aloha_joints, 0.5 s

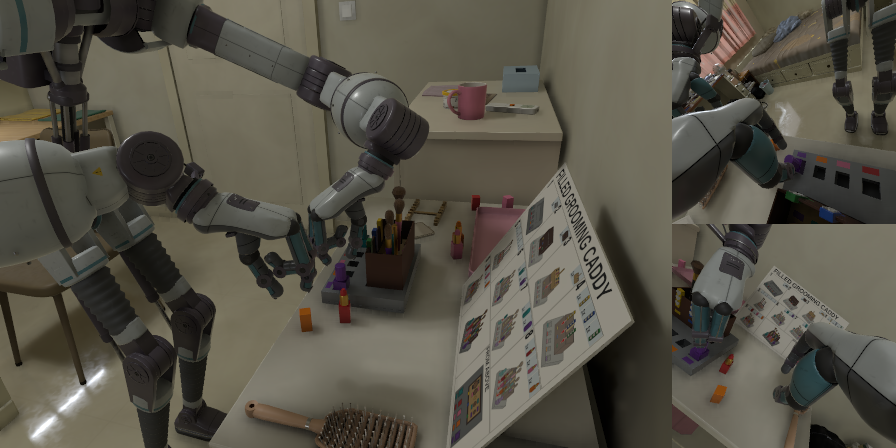R joints 30 64 -34 128 22 -54 50, 591 -275 154, 22 4 -97, 96 17 22, 13, tips 22 35 154, 23 82 155, 9 54 93. L joints 77 18 -75 81 98 -84 -83, 605 -89 103, 0 -1 -100, 76 65 -1, 14, tips 21 -34 153, 23 -82 154, 9 -54 92. Torso joints 518. Base. Camera 864 -794 528, -31 84 -44, 95 31 -7
[1.349, 0.323, -1.303, 1.407, 1.713, -1.470, -1.446, 0.12, 0.021, -0.034, 0.153, 0.023, -0.082, 0.154, 0.009, -0.054, 0.092, 0.524, 1.125, -0.596, 2.242, 0.386, -0.946, 0.881, 0.11, 0.022, 0.035, 0.154, 0.023, 0.082, 0.155, 0.009, 0.054, 0.093, 0.518, 0.000, 0.000, 0.000]

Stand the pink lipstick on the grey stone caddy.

[1.357, 0.324, -1.297, 1.416, 1.720, -1.479, -1.434, 0.11, 0.021, -0.034, 0.152, 0.023, -0.082, 0.154, 0.009, -0.054, 0.093, 0.524, 1.125, -0.596, 2.242, 0.386, -0.947, 0.881, 0.11, 0.022, 0.035, 0.154, 0.023, 0.083, 0.155, 0.009, 0.054, 0.093, 0.518, 0.000, 0.000, 0.000]
